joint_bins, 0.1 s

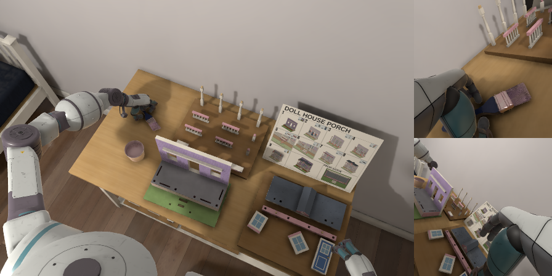R joints -11 36 67 126 91 -96 -32, 315 -571 344, 23 12 -97, 86 44 26, 74, tips 22 11 154, 34 105 155, 9 105 154. L joints 77 48 -95 63 115 -30 -35, 791 366 0, -4 -9 -99, -85 53 -1, 20, tips 24 -30 133, 25 -86 135, 9 -54 91. Torso joints 554. Base. Camera 79 -208 1441, 42 15 -89, 32 -95 0

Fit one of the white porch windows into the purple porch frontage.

128 128 128 128 128 128 128 159 128 128 128 128 128 128 128 128 128 128 128 128 128 128 128 128 42 128 128 128 128 128 128 128 128 128 128 128 128 128
